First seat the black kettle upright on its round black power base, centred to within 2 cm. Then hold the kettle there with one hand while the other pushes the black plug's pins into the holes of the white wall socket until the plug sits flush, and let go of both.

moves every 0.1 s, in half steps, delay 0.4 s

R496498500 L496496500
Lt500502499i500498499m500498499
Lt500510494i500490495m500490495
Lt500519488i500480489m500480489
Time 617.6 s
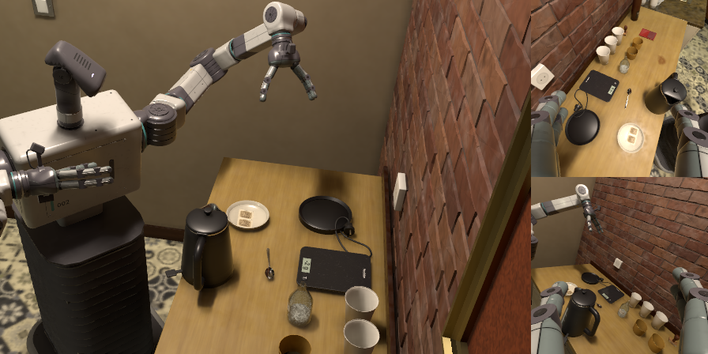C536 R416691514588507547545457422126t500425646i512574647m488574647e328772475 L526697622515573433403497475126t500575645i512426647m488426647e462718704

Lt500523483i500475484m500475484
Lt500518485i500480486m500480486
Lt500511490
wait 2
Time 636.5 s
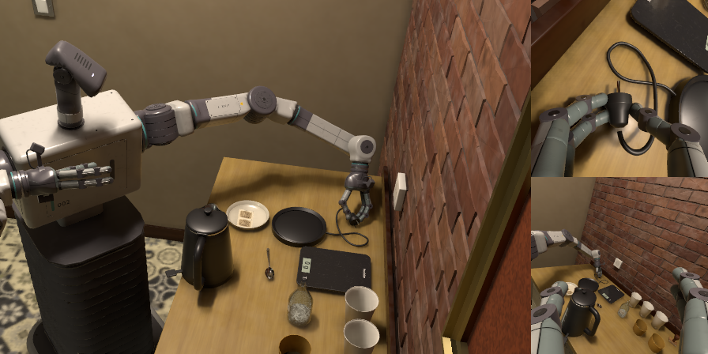C536 R416691514588507547545457422126t500425646i512574647m488574647e328772475 L590809624492581442407472474023t500520644i512478646m488483645e504732669

Lt500506500i500494500m500492500
Lt500514500i500489500m500485500
Lt500520500i500484500m500481501
Lt500520501i500482500m500480501
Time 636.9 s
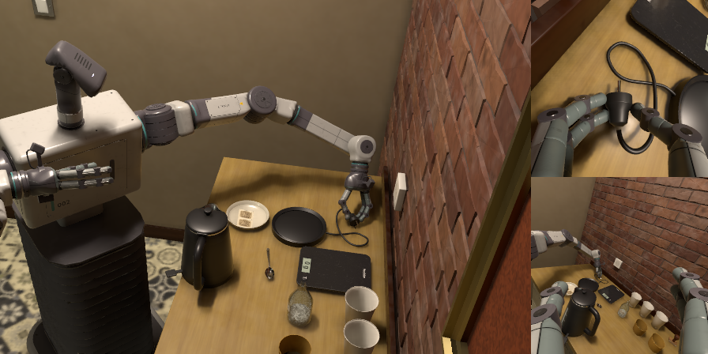C536 R416691514588507547545457422126t500425646i512574647m488574647e328772475 L590809624492581442407472474027t500522644i512476646m488480645e504732669

Lt500519501i500481500m500480501
Lt500518501i500481500m500473500
Lt500518500i500481500m500466498
Lt500517500i500481500m500461496
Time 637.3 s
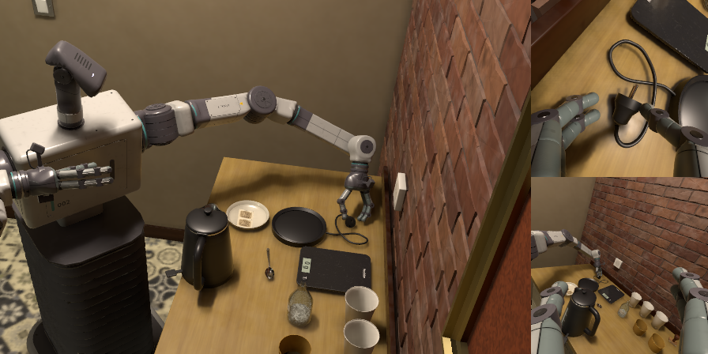C536 R416691514588507547545457422126t500425646i512574647m488574647e328772475 L590809624492581442407472474055t500537645i512464646m488466646e504732669

Lt500518499i500481499m500453490
Lt500517497i500481496m500450483
Lt500516494i500482492m500450475
Lt500519490i500482489m500458468
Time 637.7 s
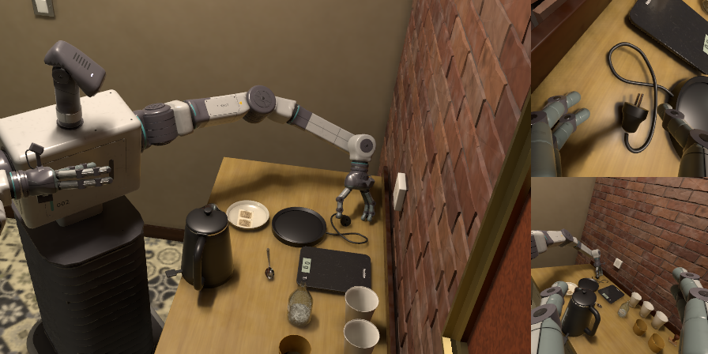C536 R415691514588507547545457422126t500425646i512574647m488574647e328772475 L590808624493581442407473474096t500559646i512441647m488452647e504732669

Lt500518489i500486490m500474473
L494496500m500487483
Lt500505496m500494491
Lm500498494
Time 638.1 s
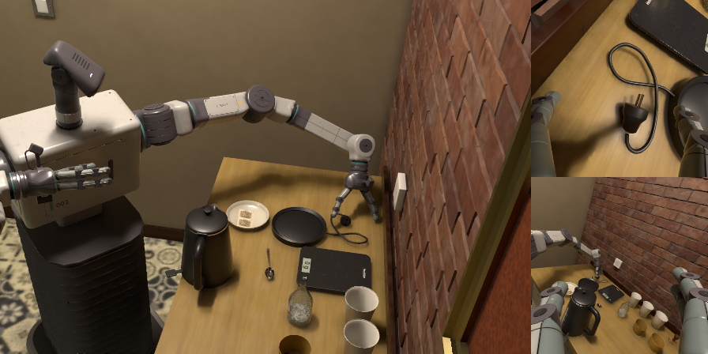C536 R416691514588507547545458421126t500425646i512574647m488574647e328772475 L590809624494581442407474474126t500580642i512419642m488401633e504732669

R496498500 L496494500m500501498
Lm500504500
Lm500512508
Lm500514510
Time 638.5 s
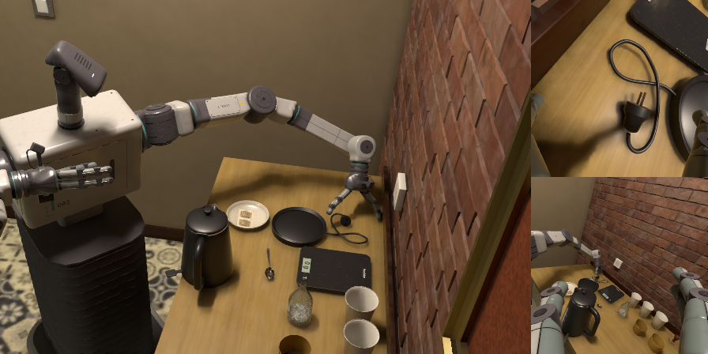C536 R416691514588507547545457422126t500425646i512574647m488574647e328772475 L590809624493581442407473474126t500595633i512408634m488388620e504732669

L496494500m500515509
L494486504m500512505
L494472508m500508503
L497452514
